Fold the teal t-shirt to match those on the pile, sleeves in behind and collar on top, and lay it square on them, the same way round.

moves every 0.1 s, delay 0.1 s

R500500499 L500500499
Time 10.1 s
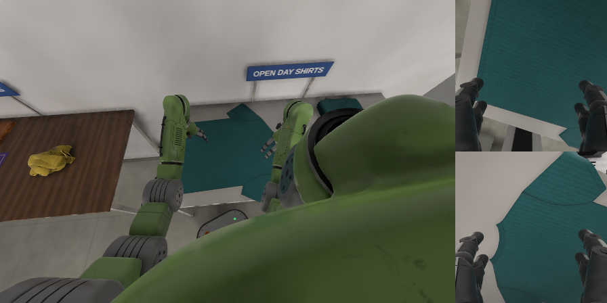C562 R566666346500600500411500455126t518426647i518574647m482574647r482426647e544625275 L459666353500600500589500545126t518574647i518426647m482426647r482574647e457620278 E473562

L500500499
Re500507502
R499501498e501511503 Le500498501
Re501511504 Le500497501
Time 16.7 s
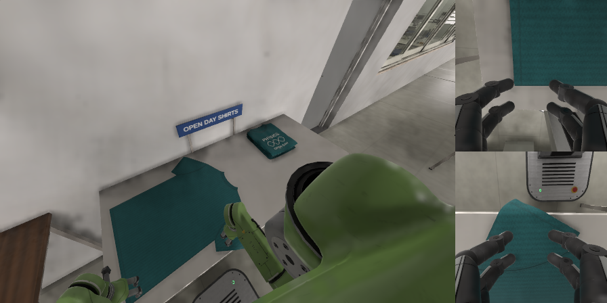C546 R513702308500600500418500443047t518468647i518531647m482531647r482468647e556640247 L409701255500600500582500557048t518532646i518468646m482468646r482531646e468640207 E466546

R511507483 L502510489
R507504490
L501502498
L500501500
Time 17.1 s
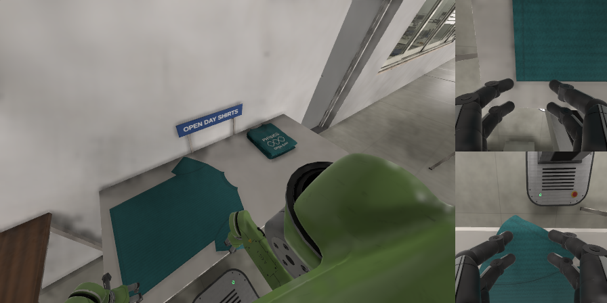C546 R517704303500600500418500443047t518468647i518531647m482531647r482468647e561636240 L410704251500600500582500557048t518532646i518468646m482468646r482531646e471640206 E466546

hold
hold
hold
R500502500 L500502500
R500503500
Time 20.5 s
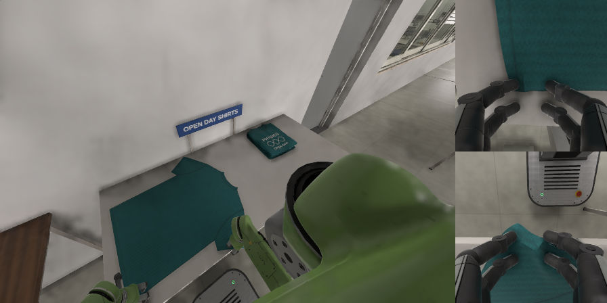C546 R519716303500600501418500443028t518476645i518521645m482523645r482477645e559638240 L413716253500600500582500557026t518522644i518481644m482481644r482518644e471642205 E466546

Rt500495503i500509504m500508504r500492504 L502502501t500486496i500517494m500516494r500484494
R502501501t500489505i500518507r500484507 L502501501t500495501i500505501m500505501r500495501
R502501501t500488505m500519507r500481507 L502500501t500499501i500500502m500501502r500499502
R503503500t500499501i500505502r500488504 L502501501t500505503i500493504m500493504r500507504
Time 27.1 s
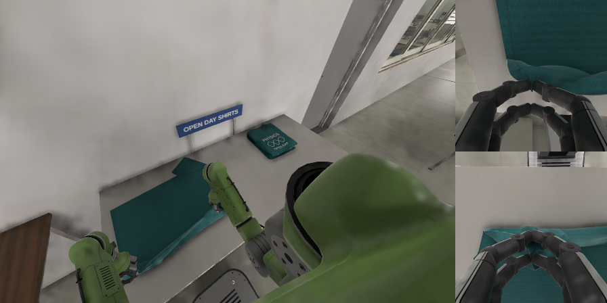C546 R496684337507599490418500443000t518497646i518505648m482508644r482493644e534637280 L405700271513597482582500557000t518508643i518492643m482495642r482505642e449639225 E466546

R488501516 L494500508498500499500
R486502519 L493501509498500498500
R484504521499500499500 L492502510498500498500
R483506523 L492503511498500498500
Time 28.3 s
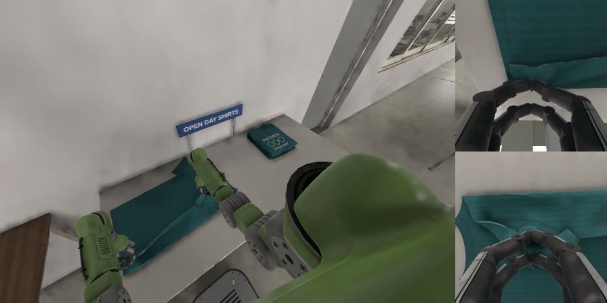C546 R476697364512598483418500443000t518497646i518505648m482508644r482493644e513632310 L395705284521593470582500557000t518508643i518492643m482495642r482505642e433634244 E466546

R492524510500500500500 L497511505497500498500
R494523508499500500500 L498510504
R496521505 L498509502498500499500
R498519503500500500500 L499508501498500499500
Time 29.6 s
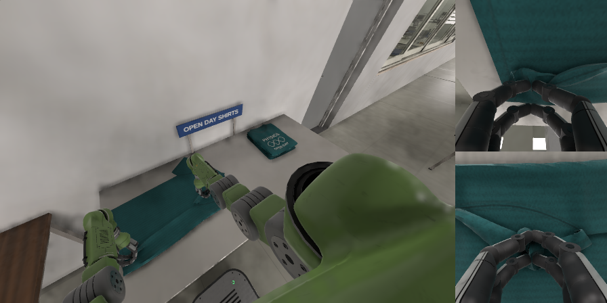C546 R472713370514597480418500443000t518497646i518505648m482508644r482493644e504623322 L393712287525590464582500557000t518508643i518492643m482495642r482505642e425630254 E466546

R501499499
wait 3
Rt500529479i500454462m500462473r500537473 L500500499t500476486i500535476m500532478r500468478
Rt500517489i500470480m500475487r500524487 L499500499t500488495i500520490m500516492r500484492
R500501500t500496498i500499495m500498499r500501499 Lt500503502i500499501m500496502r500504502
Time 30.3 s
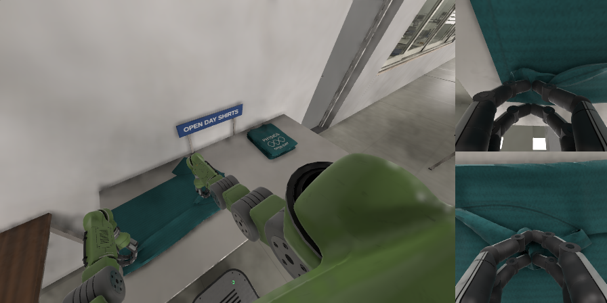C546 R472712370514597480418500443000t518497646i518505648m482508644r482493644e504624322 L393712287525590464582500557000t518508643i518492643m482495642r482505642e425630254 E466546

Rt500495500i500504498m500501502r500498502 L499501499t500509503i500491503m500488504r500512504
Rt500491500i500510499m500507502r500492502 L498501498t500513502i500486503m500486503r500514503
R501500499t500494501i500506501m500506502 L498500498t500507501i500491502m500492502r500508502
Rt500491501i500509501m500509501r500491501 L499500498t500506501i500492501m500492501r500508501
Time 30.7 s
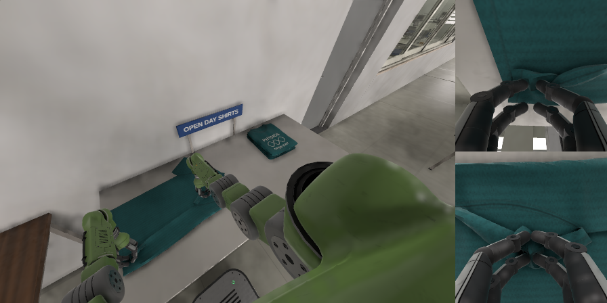C546 R472713370514597480418500443003t518491646i518509646m482511646r482490646e504623323 L392712286525590464582500557015t518516646i518485646m482486646r482514646e424630254 E466546

Rt500497500i500504500m500503500r500497500 L499500499t500502500i500497500m500496500r500504500
Rt500493500i500508500m500506500r500494500 L498501499t500507500i500493500m500492500r500508500
Rt500498500i500503500m500502500r500498500 L498500499t500502500i500498500m500497500r500503500
R500500500t500493500i500507500m500507500r500493500 L499500498t500506500i500494500m500493500r500507500
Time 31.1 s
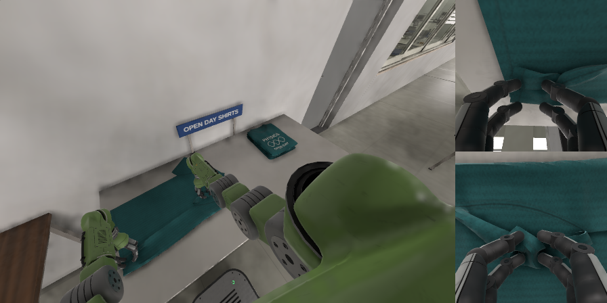C546 R472713370514597480418500443018t518483646i518517646m482517647r482483647e504623323 L391712286525590464582500557028t518522647i518478647m482479646r482521646e424630254 E466546

Rt500497500i500503500m500503500r500497500 L499500498t500502500i500497500m500497500r500503500
Rt500492500i500508500m500508500r500492500 L499501498t500508500i500492500m500492500r500508500
Rt500490500i500510500m500510500r500490500 L499501498
R501500500 L499500499
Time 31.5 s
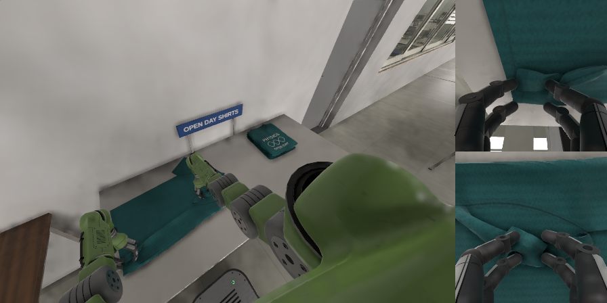C546 R472713370514597480418500443031t518477646i518523647m482523647r482477647e503622323 L390712286525590464582500557039t518527647i518473647m482473646r482527646e423629254 E466546

R500500500r500494500 L498499499
R500496500501500501500 L499496499502500501500
R500491500502500502500 L500492500503500502500
R501488500503500502500 L500488500503500503500
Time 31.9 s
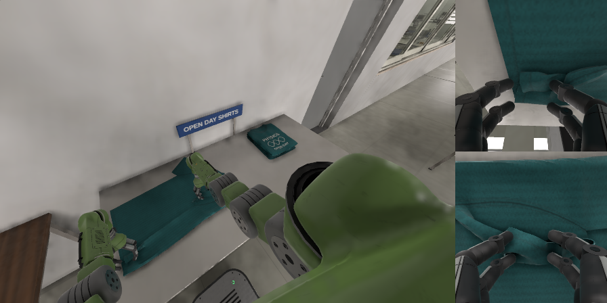C546 R471712371513597481418500443047t518468646i518531647m482531647r482469647e504622323 L389711285525590465582500557048t518532647i518468647m482468647r482532646e423630253 E466546

R500486500503500502500 L500486502504500503500
R499485501503500502500 L499485503505500503500
R499484503504500503500 L497484504505500503500
R498483504505500503500 L496483505505500503500
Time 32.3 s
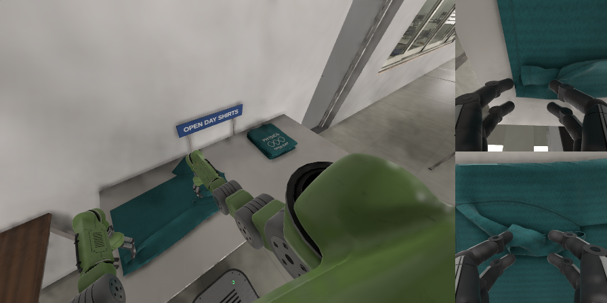C546 R471706372510598485418500443048t518468646i518532647m482532647r482468647e507627319 L389705287521593471582500557048t518532647i518468647m482468647r482532646e427631249 E466546

R497482504505500503500 L496482507505500504500
R497480505505501503500 L496481508507501504500
R498480506507503504500 L496480510508502504500
R500479510508504504500 L497479514509503505500
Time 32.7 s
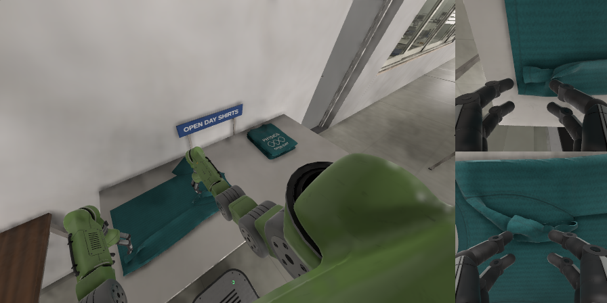C546 R469698374505600493417500444048t518468646i518532647m482532647r482468647e509630315 L387697290515597479583499556048t518532647i518468647m482468647r482532646e429631246 E466546

R502481511508503504500 L498480516509504505500
R502488508505502503500 L500488511506503503500
hold
L500501500
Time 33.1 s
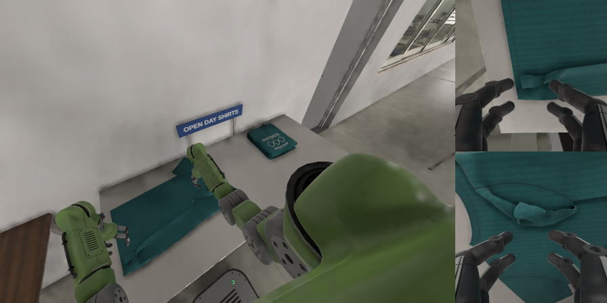C546 R469690379500600503415501447048t518468646i518532647m482532647r482468647e512631312 L385690296508599490585498552048t518532647i518468647m482468647r482532646e431631245 E466546

hold
hold
hold
R501500499
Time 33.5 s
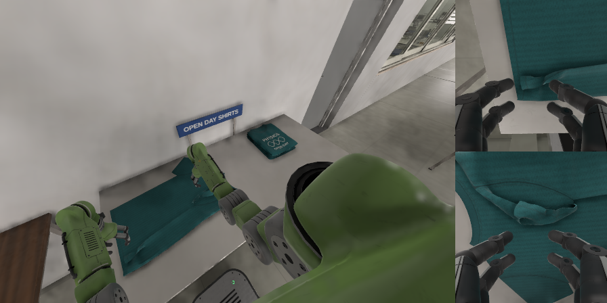C546 R469690379500600503415501448048t518468646i518532647m482532647r482468647e512631312 L385690296508599490585498552048t518532647i518468647m482468647r482532646e431631245 E466546

L501500498
hold
L500500499
hold
hold
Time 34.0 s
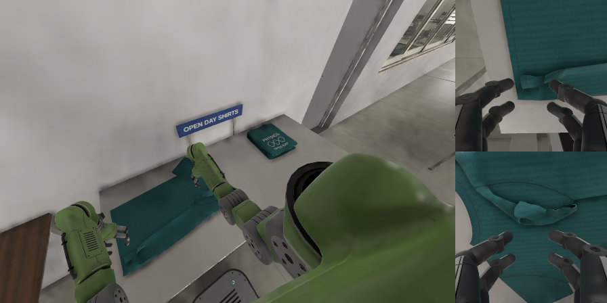C546 R469690379500600503415501448048t518468646i518532647m482532647r482468647e512631312 L385690296508599490585498552048t518532647i518468647m482468647r482532646e431631245 E466546

R504497505502501501500 L502497509502501501500
R507493512503502501500 L502494520504501502500
R509491517504502502500 L502491527506502503500
R510490520505502503500 L503490531507503503500
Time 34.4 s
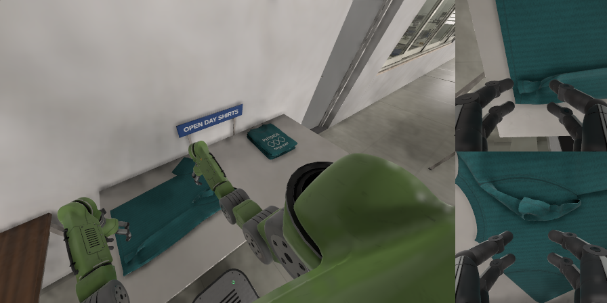C546 R471688382499600506414502449048t518468646i518532647m482532647r482468647e513631313 L385688302507600493586498551048t518532647i518468647m482468647r482532646e431631247 E466546

R512488523505503503500 L503488535508503504500
R513487525506504503500 L503487539508503505500
R513486527507504503500 L503486541509503505500
R514485528507503503500 L503485544510504504500
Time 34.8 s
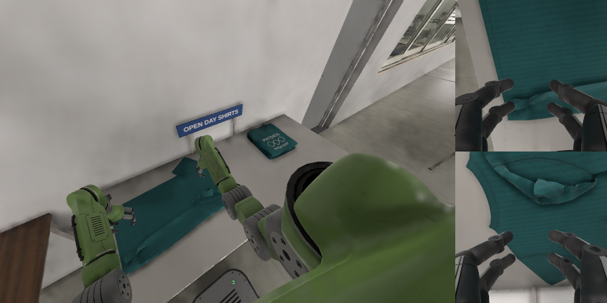C546 R476683393495599514412502453048t518468646i518532647m482532647r482468647e515630316 L386683318500600504588498547048t518532647i518468647m482468647r482532646e431629252 E466546

R515484529507504503500 L503485545510504504500
R515484530507504504500 L503485545510504505500
R514485529507504504500 L503485545511504505500
R514485528507504503500 L503485544511503505500
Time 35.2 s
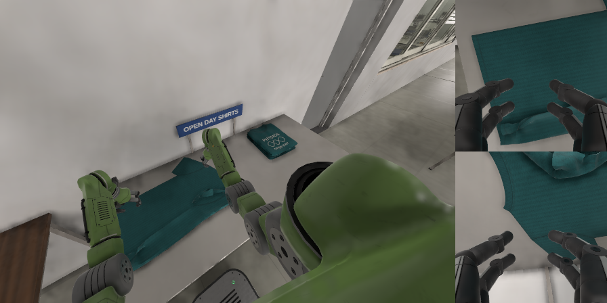C546 R481676406491597524409501459048t518468646i518532647m482532647r482468647e517628320 L387676338494598518591498541048t518532647i518468647m482468647r482532646e430625260 E466546

R513485526507503503500 L503486542510503505500
R513485525507503503500 L503486540509503505500
R512487523506503503500 L502488536509503504500
R510489521506503503500 L502489532508503504500
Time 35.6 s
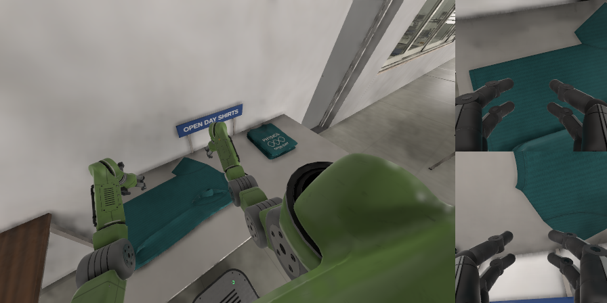C546 R487670418488593533407501463048t518468646i518532647m482532647r482468647e520625324 L388670357489594531593499537048t518532647i518468647m482468647r482532646e430621268 E466546

R509491517505503502500 L501492526507503503500
R507492513504502502500 L501493521506502503500
R504495507 L500496512
hold
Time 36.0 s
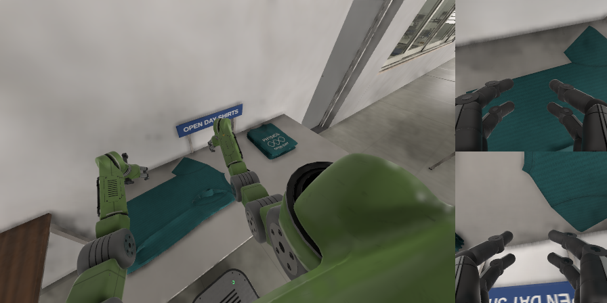C546 R490666426486591539406500466048t518468646i518532647m482532647r482468647e521623327 L388666368486591539594500534048t518532647i518468647m482468647r482532646e430616273 E466546

hold
L500500497
hold
hold
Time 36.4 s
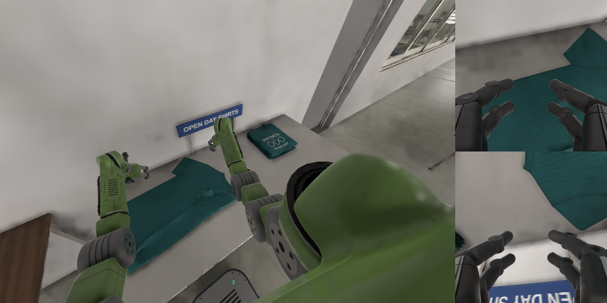C546 R490666426486591540406500466048t518468646i518532647m482532647r482468647e521623328 L388666369486591540594500534048t518532647i518468647m482468647r482532646e430616274 E466546

hold
R499500498 L499500498
hold
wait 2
B502500505
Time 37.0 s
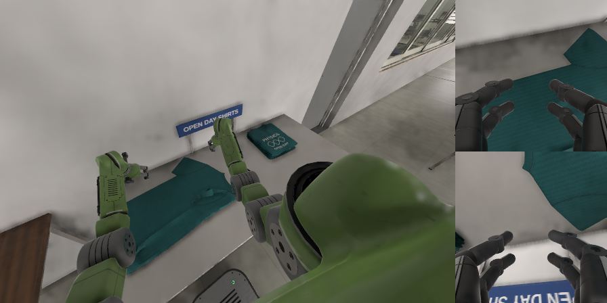C546 R490666426486591540406500466048t518468646i518532647m482532647r482468647e521623328 L388666369486591540594500534048t518532647i518468647m482468647r482532646e430616274 E466546

B509499518
B519498536
B528497551
B532497560
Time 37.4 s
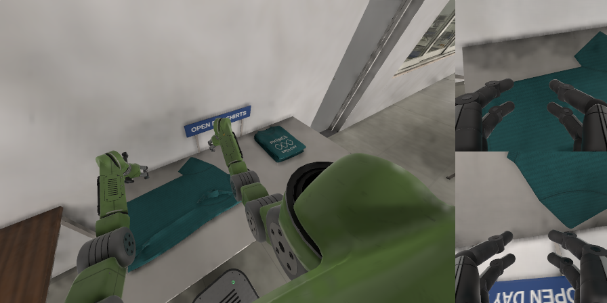C545 R489665427485591540406499466048t518468646i518532647m482532647r482468647e522623328 L386665370485590540594500534048t518532647i518468647m482468647r482532646e429616276 E466546

B532497561
B529497554
B521498540
B511499522
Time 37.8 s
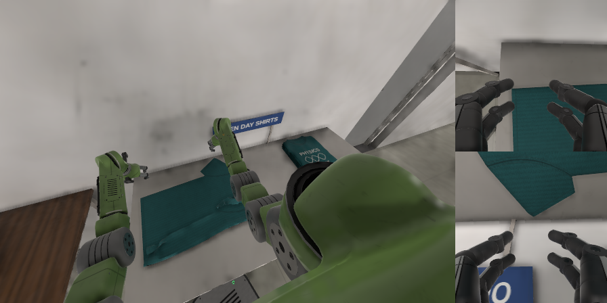C546 R490667425486591539406500466048t518468646i518532647m482532647r482468647e525623324 L388667368486591539594500534048t518532647i518468647m482468647r482532646e432616272 E466546

hold
hold
hold
hold
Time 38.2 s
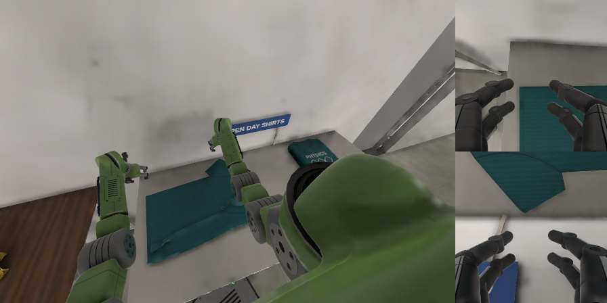C546 R490665426486591540406500466048t518468646i518532647m482532647r482468647e521623328 L388665369486591540594500534048t518532647i518468647m482468647r482532646e429617274 E466546

hold
hold
hold
hold
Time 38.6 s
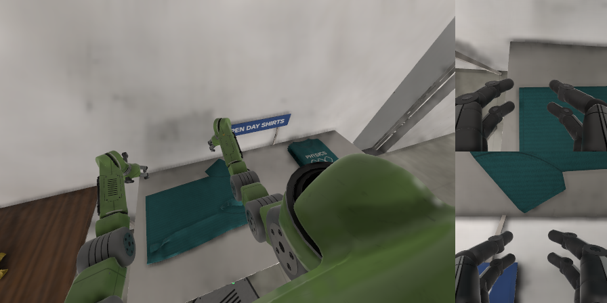C546 R490666426486591539406500466048t518468646i518532647m482532647r482468647e522623327 L388666369486591540594500534048t518532647i518468647m482468647r482532646e430616273 E466546

hold
hold
R500502499 L500502499
R499508499e499504503 L499508499e498504502
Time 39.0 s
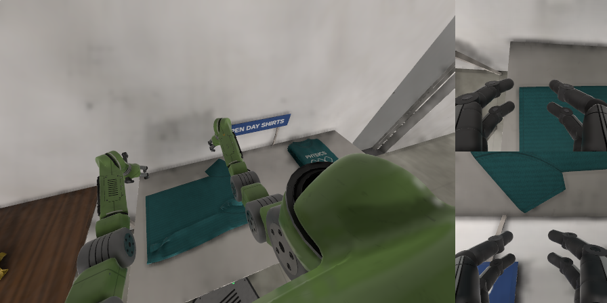C546 R490666426486591540406500466048t518468646i518532647m482532647r482468647e521623328 L388666369486591540594500534048t518532647i518468647m482468647r482532646e429616274 E466546

R499514499e499512502 L499515499e499512502
R499520499e499518502 L500521498e499518502
R500524499e499520502 L500525498e499519502
R500525498e499520501 L500525498e499520502
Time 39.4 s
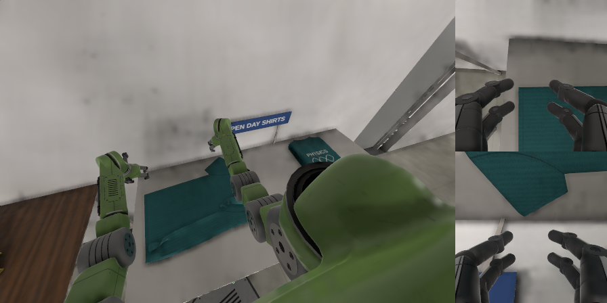C546 R490667426486591539406500466048t518468646i518532647m482532647r482468647e521622328 L388667369486591540594500534048t518532647i518468647m482468647r482532646e430615274 E466546

R501523498e499520501 L500523498e499519502
R500521498e499519502 L500521499e499518502
R500521498e499519502 L500522498e499518502
R500520499e499518502 L500520499e499518502
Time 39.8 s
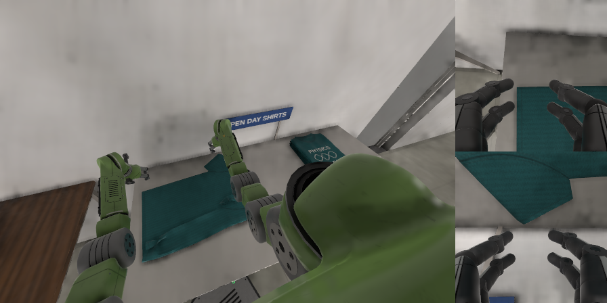C546 R490668426486591540406500466048t518468646i518532647m482532647r482468647e521622327 L387668369486591540594500534048t518532647i518468647m482468647r482532646e430615274 E466546

R500520499e499518502 L500521498e499518502
R500519499e499518502 L500520499e499518502
R500520498e499519502 L500520498e499518502
R500520498e499519502 L500519498e499518502
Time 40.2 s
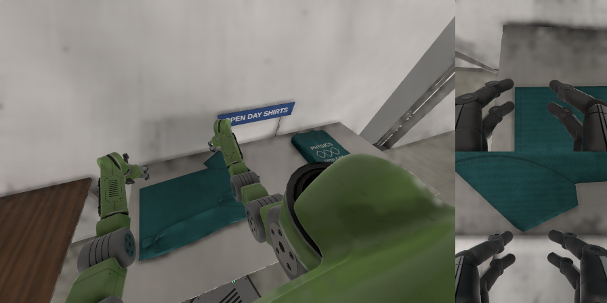C546 R490668426486591540406500466048t518468646i518532647m482532647r482468647e521622327 L387668369486591540594500534048t518532647i518468647m482468647r482532646e430615274 E466546

R500520499e499518502 L500520498e499518502
R500518499e499518503 L500519499e499518502
R500514499e499517503 L500514499e499517503
R500507499e499510503 L500508499e499510502
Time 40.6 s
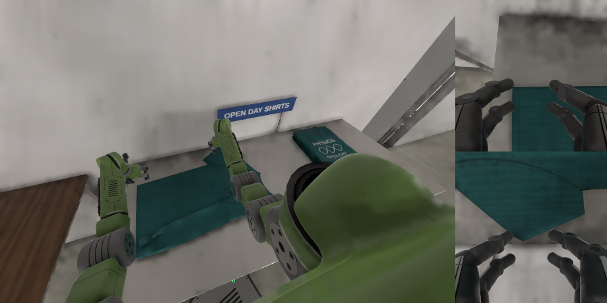C546 R490667426486591539406500466048t518468646i518532647m482532647r482468647e521622328 L387667369486591540594500534048t518532647i518468647m482468647r482532646e430615274 E466546

hold
L501500498
hold
hold
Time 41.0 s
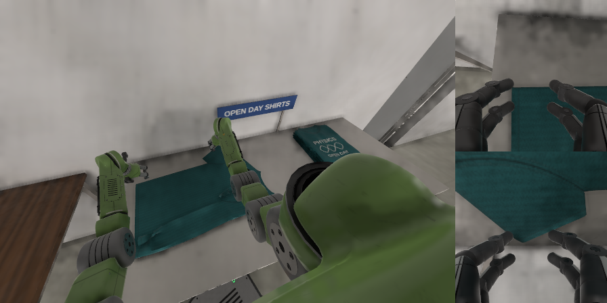C546 R490666426486591540406500466048t518468646i518532647m482532647r482468647e521623328 L388666369486591540594500534048t518532647i518468647m482468647r482532646e430616274 E466546

R500502499 L500502499
R500506501 L499506501
R500510503 L499510502
R500513505 L499514503
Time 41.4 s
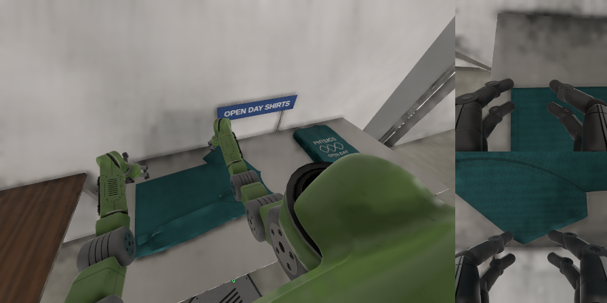C546 R490667427486591539406500466048t518468646i518532647m482532647r482468647e521623328 L387667369486591540594500534048t518532647i518468647m482468647r482532646e429616274 E466546

R500515506 L499516504
R500515506 L499516503
R500516504 L499516502
R500515502 L499515501
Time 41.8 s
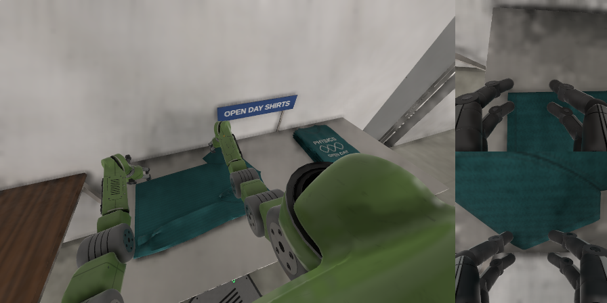C546 R490674429486591539406500466048t518468646i518532647m482532647r482468647e521622330 L387674371486591539594500534048t518532647i518468647m482468647r482532646e429615276 E466546

R500514500 L500513500
R500510500 L500512499
R500509499 L500509499
R500507498 L500507498
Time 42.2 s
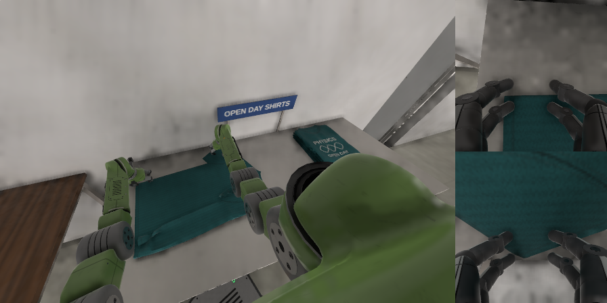C546 R490679430486591539406500466048t518468646i518532647m482532647r482468647e521621331 L387679372486591540594500534048t518532647i518468647m482468647r482532646e428614277 E466546

R500505498 L500505498
hold
hold
Rt500502501i500498501m500498500r500502500 L501504498t500498500i500502500m500502500r500498500
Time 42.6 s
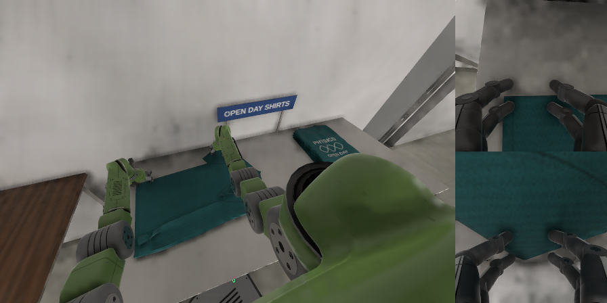C546 R490680431485591540406500466048t518468646i518532646m482532647r482468647e521621332 L386680373486591540594500534048t518532647i518468647m482468646r482532646e428614278 E466546

R501504498t500507499i500489498m500488497r500511498 L502504498t500495499i500508498m500507499r500493499
Rt500519495i500473492m500472491r500528491 L503504499t500498500i500502500m500502500r500498500
Rt500530488i500458481m500459481r500541481 L503504499t500495500i500504500m500504500r500496500
R501503499t500528488i500463482m500464482r500536482 L503504499t500498500i500503500r500497500
Rt500516493i500480490m500480490r500520490 Lt500489497i500517496m500516497r500485497
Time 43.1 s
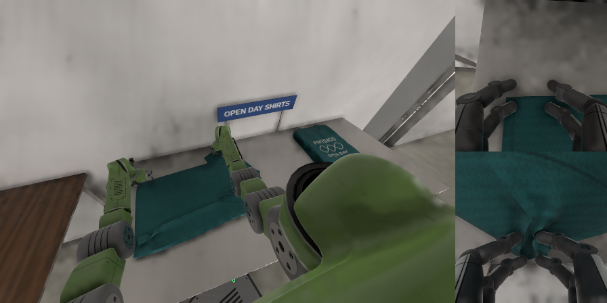C546 R490681431486591539406500466004t518487641i518507639m482506639r482493639e521622331 L387680373486591540594500534040t518528646i518472646m482471646r482528646e428614278 E466546

Rt500508498i500491497m500489497r500511497 L503503498t500497500i500503500m500503501r500498501
R500500499t500498503i500505504m500504504r500497504 L503503498t500497501i500502501m500502501r500498501
Rt500490505i500516508m500515507r500486507 L503503499t500499500i500502500m500502500r500497500
Rt500491505i500516508m500513506r500487506 L503503499t500490497i500516495m500514496r500485496
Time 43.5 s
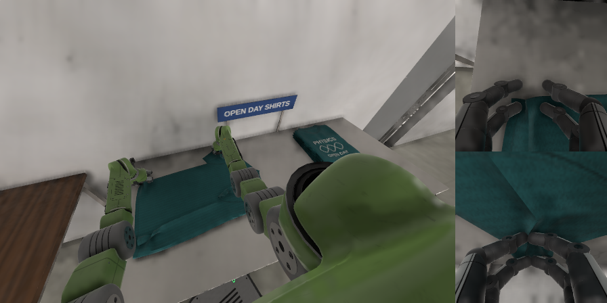C546 R490681431486591540406500466000t518489642i518504639m482506641r482494641e521622331 L388680373486591540594500534027t518522646i518480646m482479645r482522645e429614278 E466546

R501501499t500491505i500512505 L503503499t500497500i500501500m500502501r500498501
Rt500497502i500505502m500501501r500499501 L503503499t500495499i500507498m500507499r500493498
Rt500502500i500497499m500493498r500507498 L503502500t500503502i500495503m500496503r500504503
R501504499t500507497i500488496m500485495r500515495 L503502500t500499501i500501501m500501501r500499501
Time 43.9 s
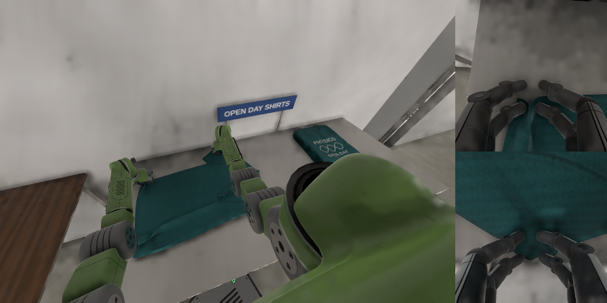C546 R490680431486591540406500466015t518484646i518515646m482518647r482482647e521621332 L389680373486591540594500534014t518517645i518486644m482486644r482514644e429614278 E466546

Rt500514494i500479491m500478490r500523490 L503502499t500489496i500515494m500515494r500485494
R501503499t500519491i500473486m500473486r500527486 L503503499t500497501i500501502m500501502r500499502
Rt500518491i500475485m500475485r500525485 L502502499t500499502i500498503m500499503
Rt501521489i500471482m500472482r500528482 L502502499t500499500i500502500m500504499r500495499
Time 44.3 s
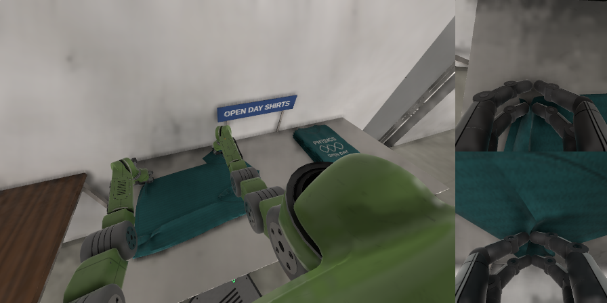C546 R491680431486591540406500466000t518491643i518506643m482506642r482495642e521622331 L390680373486591540594500534000t518510644i518494643m482490644r482509644e430614278 E466546

Rt501524486i500467477m500468478r500532478 L503503499t500500501i500500501m500498502r500501502
Rt501525485i500465475m500467476r500534476 L503503499t500497499i500504498m500503499r500497499
R501502499t500527483i500463473m500465474r500535474 L503503499t500488495i500517492m500518492r500483492
R501502499 Lt500497501i500502501m500502501r500498501
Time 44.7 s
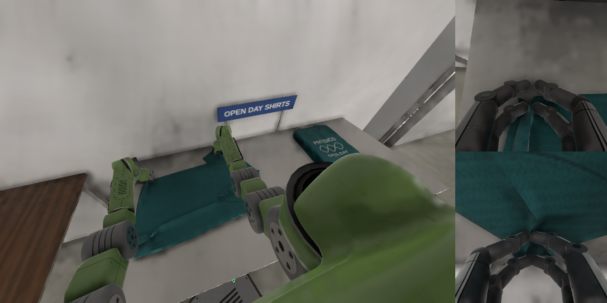C546 R491680431486591540406500466000t518492643i518506643m482505642r482496642e521622332 L391680374486591540594500534003t518511646i518492645m482489645r482509646e430614278 E466546

Ri500463472r500535473 Lt500499502i500499503m500497502r500503502
L501503498t500498501i500500502r500503501
Lt500495500i500504501
Lt500494500i500505500
